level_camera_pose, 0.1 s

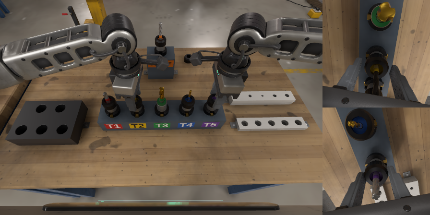R 166 390 285, 1 100 0, 4 0 100, 41. L -80 389 281, 0 100 0, -12 0 -99, 52. Base. Head 0 57. Camera 518, 0 84 54, 100 0 0
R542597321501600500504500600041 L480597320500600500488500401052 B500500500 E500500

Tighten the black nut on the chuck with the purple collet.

R542597321500600500515500599001 L480597320500600500499500400052
